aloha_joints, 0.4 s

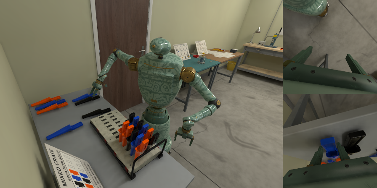R joints 87 125 -117 120 -149 25 -129, 270 -608 783, 53 -27 -81, 45 89 0, 44. L joints 9 55 -32 115 70 -94 68, 339 326 627, 0 0 -100, 0 100 0, 110. Torso joints 230. Base. Camera 1238 289 1515, -81 -31 -49, -39 92 6
[0.154, 0.955, -0.552, 2.011, 1.226, -1.645, 1.184, 1.00, 1.518, 2.188, -2.043, 2.088, -2.609, 0.435, -2.257, 0.40, 0.230, 0.000, 0.000, 0.000]

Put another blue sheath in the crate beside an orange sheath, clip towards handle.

[0.154, 0.957, -0.551, 2.014, 1.227, -1.646, 1.185, 1.00, 1.514, 2.188, -2.040, 2.089, -2.607, 0.436, -2.257, 0.40, 0.229, 0.000, 0.000, 0.000]
